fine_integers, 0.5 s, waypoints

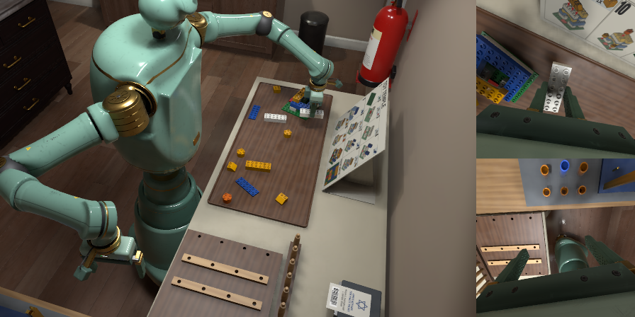R 158 -562 225, 0 0 -100, -99 -17 0, 110. L 520 366 95, 0 1 -100, 16 -99 -1, 31. Base. Camera 546 -927 1091, -18 68 -72, 96 28 2
15768,-56239,22515,-24032,20203,-47,11000,51981,36629,9531,-31181,-2563,23,3060,0,0,0

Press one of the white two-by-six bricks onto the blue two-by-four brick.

15768,-56241,22519,-24033,20204,-49,11000,51589,43220,10924,-29265,-11066,-2,2058,-1,1,1
